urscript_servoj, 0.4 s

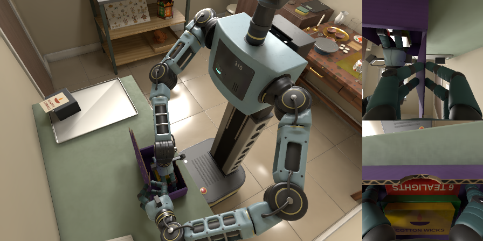R joints 57 -7 -88 59 -121 79 165, 427 96 803, 0 0 -100, 10 100 0, 112, tips 19 -85 119, 19 84 120, -19 83 120, -19 -85 119. L joints 62 51 -79 69 -38 68 -6, 520 177 952, -4 -87 -49, 100 -3 -3, 1, tips 19 12 127, 19 -5 124, -19 -14 127, -19 9 126. Torso joints 751. Base. Camera 596 433 1723, -33 -49 -81, -87 48 7
servoj([1.0024, -0.1287, -1.5366, 1.0333, -2.1194, 1.3741, 2.8756]) # right
rq_move(0) # right
set_thumb([0.019, -0.085, 0.119]) # right
set_index([0.019, 0.084, 0.120]) # right
set_middle([-0.019, 0.083, 0.120]) # right
set_ring([-0.019, -0.085, 0.119]) # right
servoj([1.0821, 0.8957, -1.3822, 1.2119, -0.6636, 1.1922, -0.1000]) # left
rq_move(253) # left
set_thumb([0.019, 0.012, 0.127]) # left
set_index([0.019, -0.005, 0.124]) # left
set_middle([-0.019, -0.014, 0.127]) # left
set_ring([-0.019, 0.009, 0.126]) # left
set_torso([0.751])
set_base([0.000, 0.000, 0.0000])

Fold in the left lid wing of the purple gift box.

servoj([0.9934, -0.1342, -1.5437, 1.0120, -2.1218, 1.3636, 2.8669]) # right
set_thumb([0.019, -0.083, 0.121]) # right
set_index([0.019, 0.081, 0.122]) # right
set_middle([-0.019, 0.082, 0.121]) # right
set_ring([-0.019, -0.082, 0.121]) # right
servoj([1.0844, 0.8118, -1.3711, 1.0881, -0.6374, 1.2824, -0.1561]) # left
rq_move(255) # left
set_thumb([0.019, 0.008, 0.126]) # left
set_index([0.019, 0.004, 0.120]) # left
set_middle([-0.019, -0.004, 0.124]) # left
set_ring([-0.019, -0.002, 0.121]) # left
set_base([0.000, 0.000, -0.0003])
